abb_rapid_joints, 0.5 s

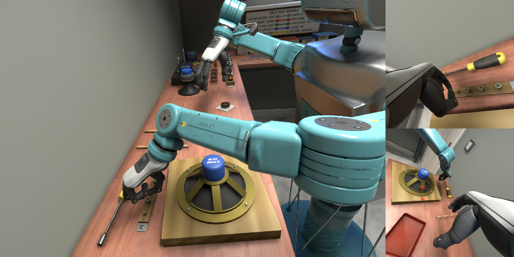R joints 123 50 -71 123 94 -83 43, 459 -136 1063, 0 0 -100, 83 56 0, 81, tips 15 -1 124, 21 94 126, 4 95 126. L joints 116 24 -105 77 66 -72 78, 695 165 897, 0 0 -100, -94 -33 0, 0, tips 18 -35 106, 19 -56 108, 7 -44 67. Torso joints 177. Base. Camera 575 529 1310, -3 -85 -53, -99 10 -10
T_ROB_R: MoveAbsJ [123.2,50.3,-71.4,122.6,93.6,-82.9,42.5], vmax, fine, tool0;
T_ROB_R: g_MoveTo 80.7;
T_ROB_R: Set_thumb [14.6,-1.3,124.2];
T_ROB_R: Set_index [21.0,94.2,125.5];
T_ROB_R: Set_middle [4.3,94.8,125.5];
T_ROB_L: MoveAbsJ [116.0,24.3,-105.2,76.8,66.2,-71.6,78.3], vmax, fine, tool0;
T_ROB_L: g_MoveTo 0.1;
T_ROB_L: Set_thumb [17.6,-34.9,105.8];
T_ROB_L: Set_index [18.5,-56.2,107.8];
T_ROB_L: Set_middle [6.5,-43.9,67.3];
Set_torso [177.3];
Set_base [0.0,0.0,0.0];

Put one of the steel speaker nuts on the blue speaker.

T_ROB_R: MoveAbsJ [123.4,50.2,-71.3,122.6,93.8,-83.1,42.6], vmax, fine, tool0;
T_ROB_R: g_MoveTo 80.9;
T_ROB_R: Set_thumb [14.7,-1.6,124.3];
T_ROB_R: Set_index [21.0,94.6,125.6];
T_ROB_R: Set_middle [4.4,95.6,125.5];
T_ROB_L: MoveAbsJ [120.8,22.8,-104.3,97.3,66.7,-82.2,95.4], vmax, fine, tool0;
T_ROB_L: g_MoveTo 0.0;
T_ROB_L: Set_thumb [17.7,-36.9,104.6];
T_ROB_L: Set_index [18.6,-53.9,106.8];
T_ROB_L: Set_middle [6.5,-43.8,67.2];
Set_torso [176.1];
